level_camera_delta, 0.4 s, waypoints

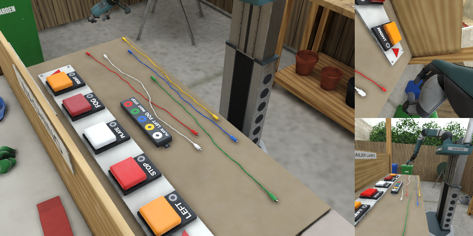R -382 774 1572, -23 84 49, -89 1 -45, 14, tips 17 27 106, 17 67 107, 6 44 75. Base. Camera 1005, 0 67 74, 100 0 0

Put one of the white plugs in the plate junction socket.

R489498540507500501501t500499500i500500500m500500500 B500500500
